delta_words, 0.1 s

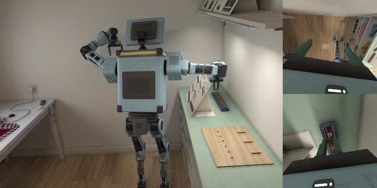R 611 795 1930, 0 100 0, 100 0 -6, 21. L -279 421 2100, 0 100 0, 97 0 -24, 110. Base. Camera 1670, -4 37 93, 100 10 0

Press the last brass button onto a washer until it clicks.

R down 5 away 1 tipaway 0 close 20 L right 0 B500500500
